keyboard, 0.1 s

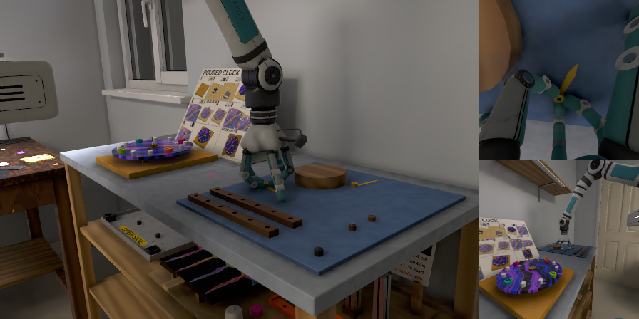R 47 288 882, 0 100 0, -100 0 10, 11, tips 0 -13 133, 113 -37 129, 8 11 133, -8 11 133, -113 -37 129. Base. Camera 295, -1 24 97, 100 4 0

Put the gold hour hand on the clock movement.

> x11 thumb 0 0 -1 index -3 1 2 middle 1 0 -2 ring -1 0 -2 little 2 0 2
